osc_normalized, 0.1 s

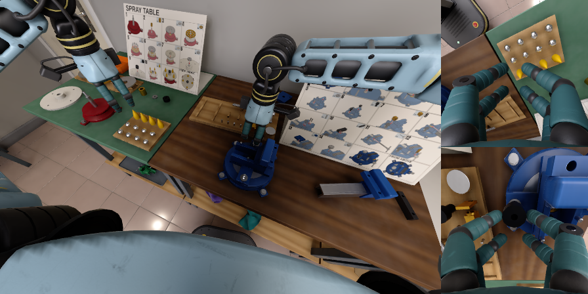R 429 -30 94, 0 0 -100, -98 20 0, 30, tips 18 -23 131, 19 23 131, -19 19 129, -19 -19 130. L 399 350 181, 0 0 -100, 62 79 0, 16, tips 19 17 131, 19 -16 131, -19 -16 131, -19 16 131. Base. Camera 123 15 454, 55 10 -83, 19 -98 0

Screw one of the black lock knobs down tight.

[0.000, 0.000, 0.000, 0.000, 0.000, 0.000, 0.48, 0.000, 0.000, 0.000, 0.000, 0.000, 0.000, 0.000, 0.000, 0.000, 0.000, 0.000, 0.000, 0.000, 0.000, 0.000, 0.000, 0.000, 0.000, 0.71, 0.000, 0.000, 0.000, 0.000, 0.000, 0.000, 0.000, 0.000, 0.000, 0.000, 0.000, 0.000, 0.000, 0.000, 0.000]
